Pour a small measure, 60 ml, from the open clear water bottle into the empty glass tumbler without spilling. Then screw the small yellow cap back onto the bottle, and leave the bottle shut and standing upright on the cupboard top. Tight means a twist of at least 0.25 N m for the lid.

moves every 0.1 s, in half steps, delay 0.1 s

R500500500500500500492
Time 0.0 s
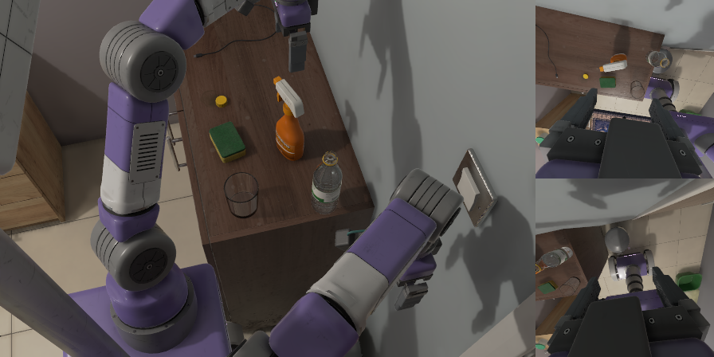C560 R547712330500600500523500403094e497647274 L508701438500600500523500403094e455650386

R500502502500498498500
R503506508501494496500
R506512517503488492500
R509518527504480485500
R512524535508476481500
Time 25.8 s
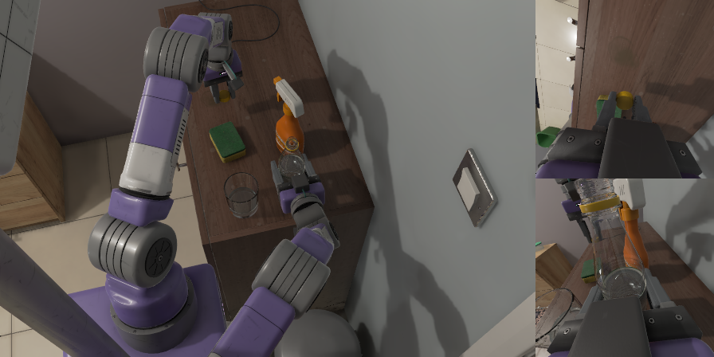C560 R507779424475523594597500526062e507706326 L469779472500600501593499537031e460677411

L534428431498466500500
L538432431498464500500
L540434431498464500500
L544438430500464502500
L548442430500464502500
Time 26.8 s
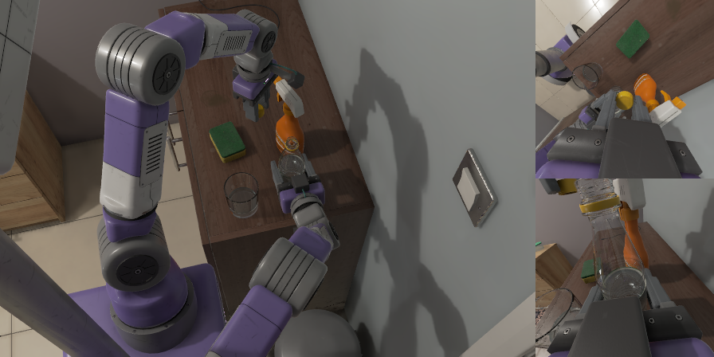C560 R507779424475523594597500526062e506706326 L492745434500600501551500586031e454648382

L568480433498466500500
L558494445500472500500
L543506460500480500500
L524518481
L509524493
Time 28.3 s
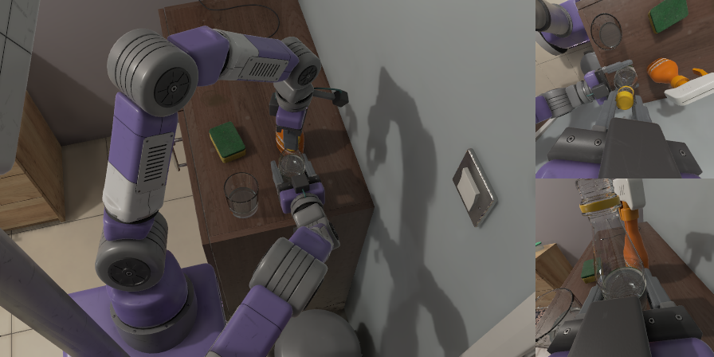C560 R507779424475523594597500526062e506706326 L510746417500600500524500597031e460647378

L500502502
L498506502
L496508502
L498508502
L500508500
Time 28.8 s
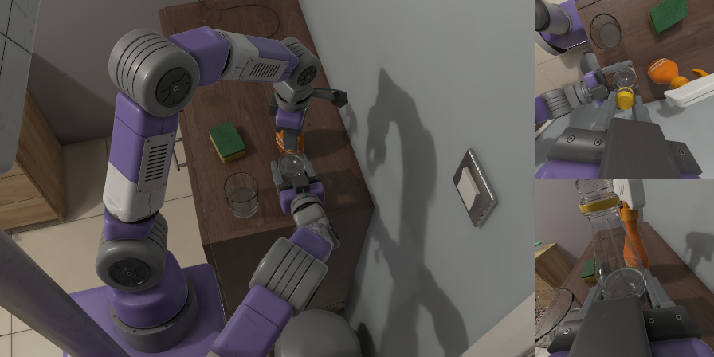C560 R507779424475523594597500526062e506706326 L509747417500600500524500597031e460647378

L500508500
L500510500
L500510500
L500506500500500500504
L500504500
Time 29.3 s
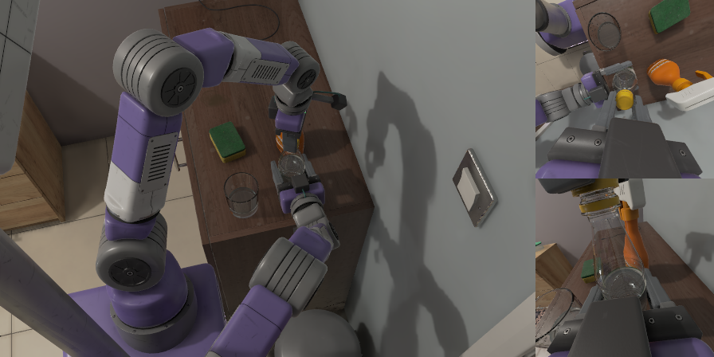C560 R507779424475523594597500526061e506706326 L509749417500600500524500597031e461648378

hold
hold
hold
hold
L500504500500526500500
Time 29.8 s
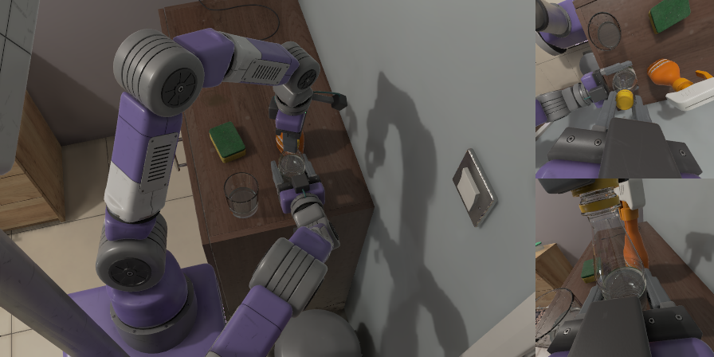C560 R507779424475523594597500526061e506706326 L509749417500600500524500597031e462648378

L500504500500554500500
L498504500500578500500
L498504500500594500500
L498504500500600500500
L498504500500602500500
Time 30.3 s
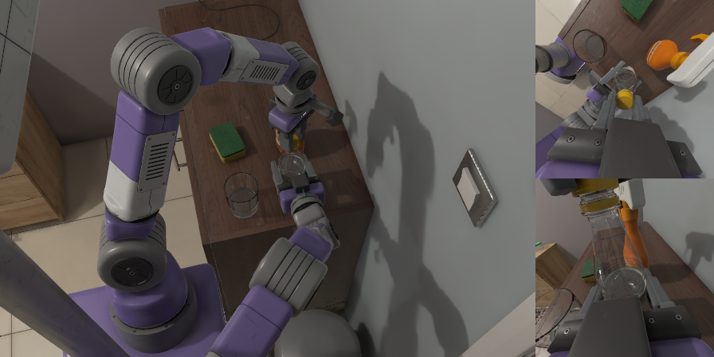C560 R507779424475523594597500525061e506706326 L509749417500600500570500571031e460648380

L498504500500604500500
L498504500500604502500
L500504500500602502500
L500504500500602500500
L498504502500604500500
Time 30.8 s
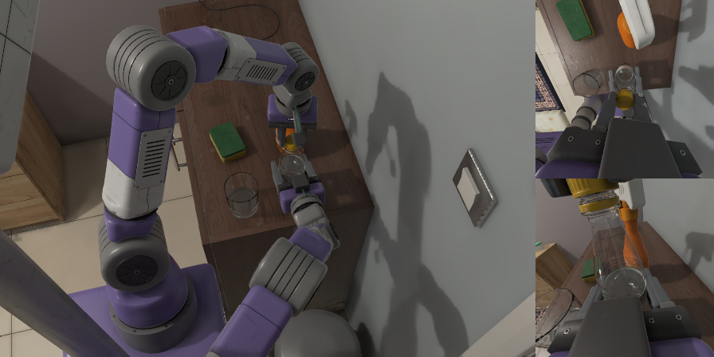C560 R507779424475523594597500525061e506706326 L509749417500600500599500485031e458648381

L498504502500604502500
L498504502500602502500
L498504500500602500500
L498504502500604500500
L500504502500604502500
